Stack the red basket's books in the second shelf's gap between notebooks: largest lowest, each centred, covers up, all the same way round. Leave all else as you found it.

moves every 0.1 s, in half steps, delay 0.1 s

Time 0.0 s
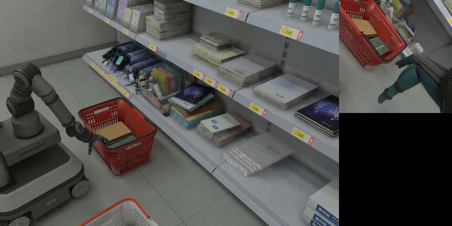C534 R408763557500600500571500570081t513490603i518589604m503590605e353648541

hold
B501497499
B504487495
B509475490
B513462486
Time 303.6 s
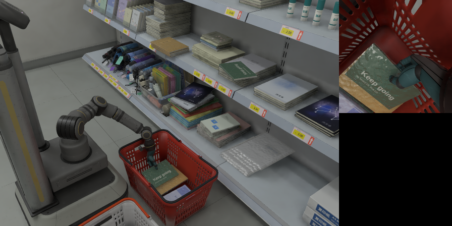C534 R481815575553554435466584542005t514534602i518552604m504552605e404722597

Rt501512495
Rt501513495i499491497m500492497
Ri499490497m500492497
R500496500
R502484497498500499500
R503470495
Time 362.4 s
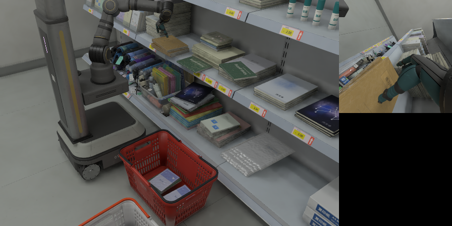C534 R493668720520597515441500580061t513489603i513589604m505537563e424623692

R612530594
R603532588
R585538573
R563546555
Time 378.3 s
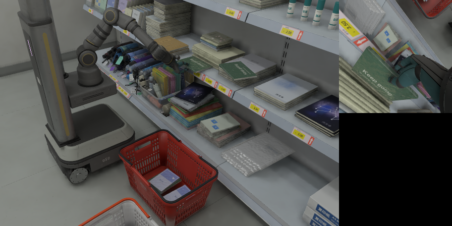C534 R525687650581509558493600495005t513531604i519548605m503549604e426623660

R491452492495500509500
R480446483492500509500
R466436471491500511500
R451426457489500514500
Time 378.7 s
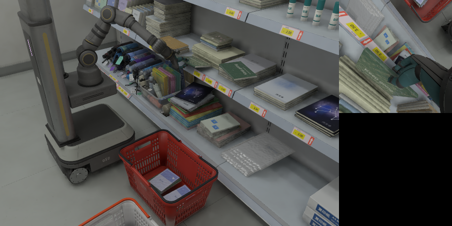C534 R522679647580516557487599491005t513530604i519547605m503549604e421620660

R438416447487500518500
R432410441486500520500
R432410441486500520500
R439420445490500517500e460480488
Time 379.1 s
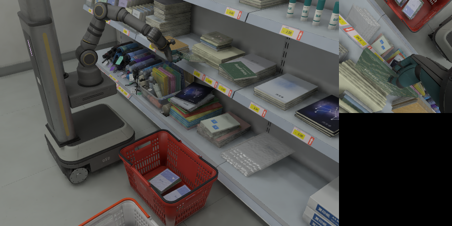C534 R511666638578528556477596483005t513530604i519547605m503549604e413614657

R449434456491500515500
R466456471
hold
hold
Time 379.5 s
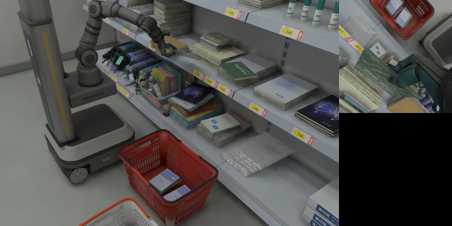C534 R506659633577534555472594480005t513530604i519547605m503549604e409613656

hold
hold
hold
Rt503521491 B496501500
B485503500
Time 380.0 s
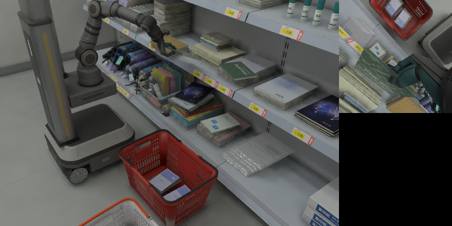C534 R506659633576534555472594480005t513530604i519547605m503549604e409613656

B470505500
B456507500
B446509499
R498498499 B443510499
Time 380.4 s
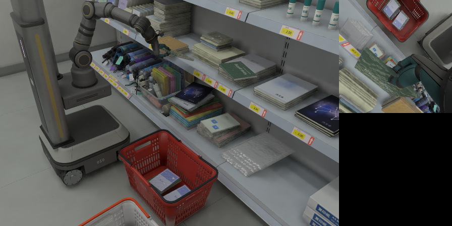C534 R493659627576534555472594480005t513530604i519547605m503549604e393613648

B446510500
B455508500
B468506500
B483503500
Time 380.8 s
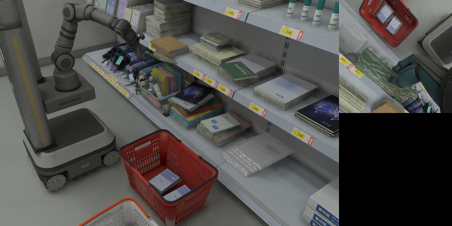C534 R474659617577534555472594480005t513530604i519547605m503549604e376613639

hold
hold
hold
hold
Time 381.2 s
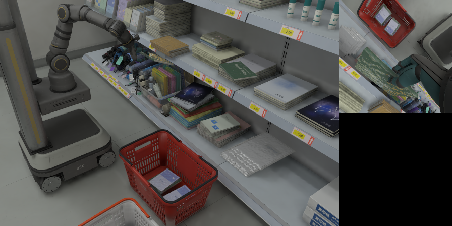C534 R472659616576534555472594480005t513530604i519547605m503549604e375613639

hold
R499496530
R497494561499500502500
R496490597498500503500
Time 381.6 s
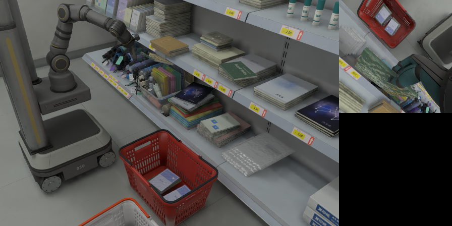C534 R471659620576534555472594480005t513530604i519547605m503549604e373612639

R494488620497500505500
R494486636
R492486644497500505500
R493486647
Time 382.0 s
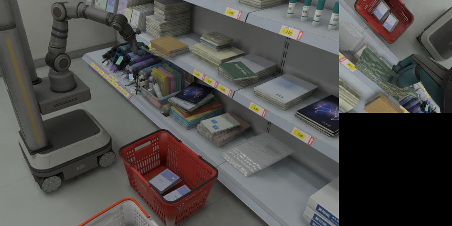C534 R471657637576537554470593479005t513530604i519547605m503549604e365610639

R491484648497500505500
R493484649497500505500
R492484651497500505500
R493486647
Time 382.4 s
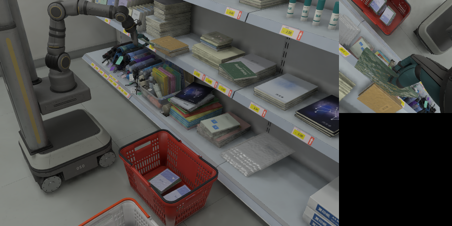C534 R469655660575540553467591477005t513530604i519547605m503549604e363610642

R491488641498500503500
R493488626498500503500e509520571
R494490608498500503500e509522571
R496492574
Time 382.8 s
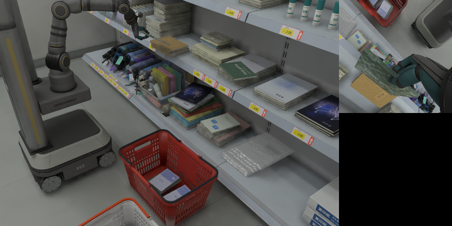C534 R468653682574543552465590476005t513530604i519547605m503549604e365612652

hold
hold
hold
hold
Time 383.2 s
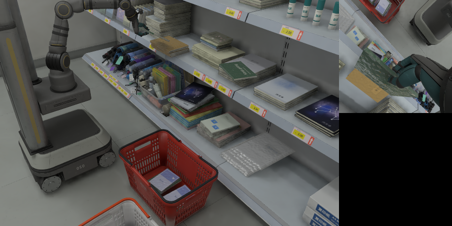C534 R467653689573544552464590475005t513530604i519547605m503549604e365614655

hold
R513516510508500491500t504521491i498485494m501495499
R522532522516500481500
R534552534523500472500
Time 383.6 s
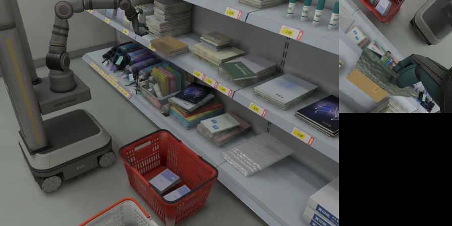C534 R468654690574541553466591477005t513530604i520547605m504549605e365613655

R539562539528502468500i496485493
R543568542532502465500
R541572541532504465500i494485492m499494497
R535574532528504468500
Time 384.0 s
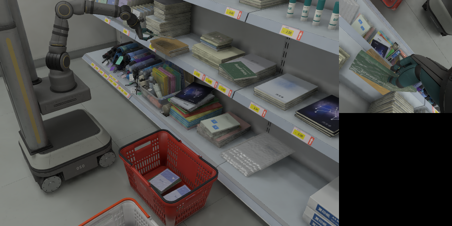C534 R474663697579520558482598492005t513530604i524544605m505550606e366614655

R527572521523504472500
R520568509516502477500t505523490i494487493
R514560504513502482500
R509550501508502486500
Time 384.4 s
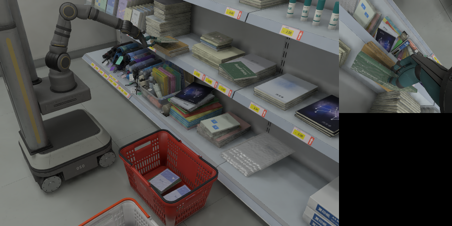C534 R479673701581500558496600505005t513529604i522545604m504549605e372615654

R505538499506502490500t504517493i495489495m500496498
R501522498t501506499i498496499m500499500
Rt499499500i501499500m500501500
Rt499498500i502500499m500502500
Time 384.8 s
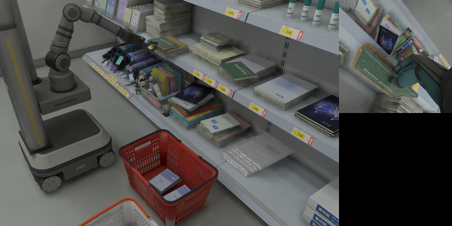C534 R479679701582494557502600508007t514529605i520547605m503549605e374616655

Rt499498500i501501499m500503500
Rt500498499i501501499m500503500
Rt500495500i501506500m500506500
Rt500494500i499509500m500506500
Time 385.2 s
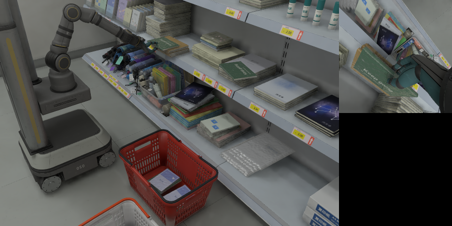C534 R479679701582494557502600508012t513526604i522549605m503552605e374616655

Rt499496500i497509500
Ri497504501
Ri497501501
Ri498499500
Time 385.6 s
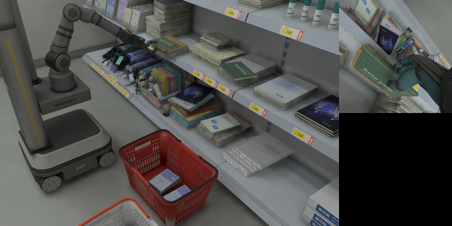C534 R479679701582494557502600508024t513522604i519558605m503557605e374616655

hold
hold
hold
R486500489
R469502477t500497500i500504500m500503500
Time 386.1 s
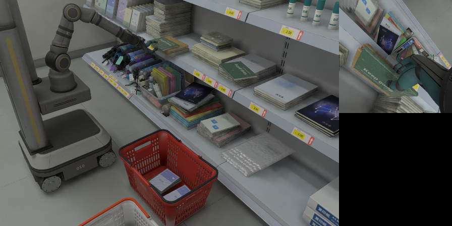C534 R478679700582494557502600508023t513521604i518557605m503558605e373616655

R458502468494500506500t500492500i500509500m500508500
R458504468490498513500t500492500
R468508476483498520500
R480510483479498525500
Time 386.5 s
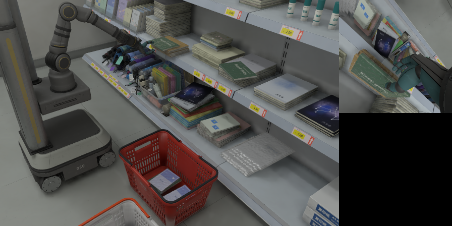C534 R472680696581502558495600503039t512514604i518566605m503565605e370613650

R489512487474500529500
R495516485469500533500
R503516488469500533500
R509514493471502529500
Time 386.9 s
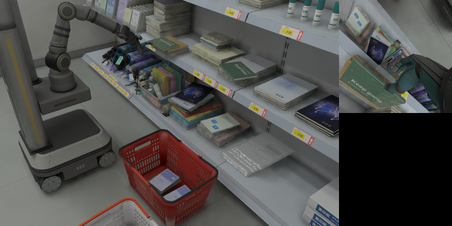C534 R471683694579522557481598489040t512513604i518566605m503565605e369614654

R520508505479502520500
R528504516
R535502523494500506500
R538502527
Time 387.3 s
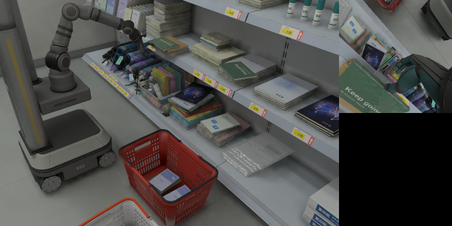C534 R475684696577534554472594480040t512513604i518566605m503565605e372618661

R539502528
R538500530
R535500523
R528500519
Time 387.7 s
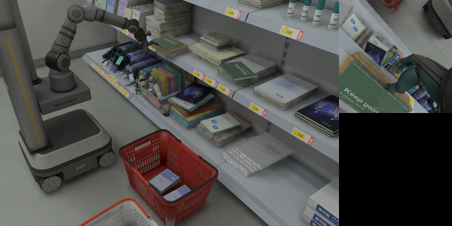C534 R480684700577535554472594480040t512513604i518566605m503565605e377623665

R518500513
hold
R495492497
R481482484
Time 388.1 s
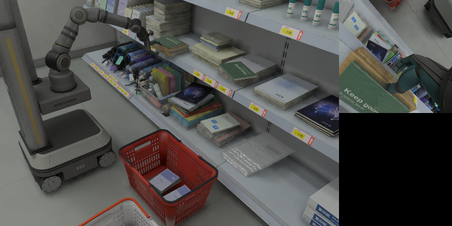C534 R482684702577534554472594480040t512513604i518566605m503565605e379624666

R469462475499500502500
R465440472497500505500
R466416471494500510500
R470394473490500513500
